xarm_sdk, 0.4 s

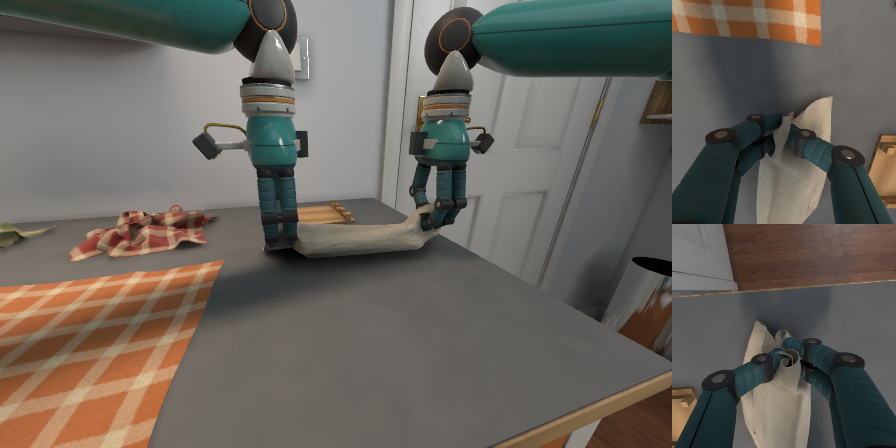R 513 -242 226, 1 0 -100, -100 -5 -1, 0, tips 0 -5 142, 12 7 144, -12 9 145. L 503 -9 226, 1 0 -100, 100 6 1, 0, tips 0 6 143, 12 -7 145, -12 -7 145. Base. Head -12 20. Camera 190 -20 352, 92 -20 -34, -21 -98 0
right.set_servo_cartesian([513.4, -241.7, 226.2, -179.7, 0.0, -87.1])
right.set_gripper_position(0)
right.move_thumb(0.0, -5.4, 141.6)
right.move_index(11.5, 6.7, 143.8)
right.move_middle(-11.5, 9.0, 145.0)
left.set_servo_cartesian([503.2, -8.7, 226.4, 179.4, 0.1, 93.2])
left.set_gripper_position(0)
left.move_thumb(0.0, 5.7, 142.7)
left.move_index(11.5, -7.2, 145.3)
left.move_middle(-11.5, -7.4, 145.3)
base.move(0.0, 0.0, 0.0)
head.move(-12.1, 20.1)

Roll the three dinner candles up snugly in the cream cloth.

right.set_servo_cartesian([513.4, -241.7, 230.2, -179.7, 0.1, -87.1])
right.move_thumb(0.0, 10.5, 132.5)
right.move_index(11.5, -5.8, 137.8)
right.move_middle(-11.5, -6.6, 137.9)
left.set_servo_cartesian([502.9, -9.2, 230.0, 179.4, 0.1, 93.2])
left.move_thumb(0.0, -12.3, 132.5)
left.move_index(11.5, 9.5, 137.2)
left.move_middle(-11.5, 8.4, 137.3)
head.move(-12.0, 20.1)
